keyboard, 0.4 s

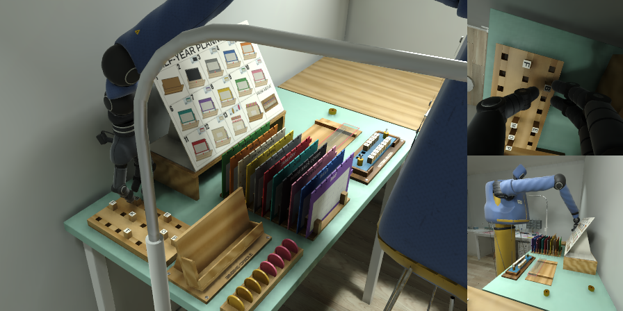R -254 787 1013, 0 100 -1, 43 0 90, 20, tips 0 -22 176, 15 20 178, -15 21 178. Base. Camera 856, 0 56 83, 100 0 0

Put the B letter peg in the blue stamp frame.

> f2 s1 q1
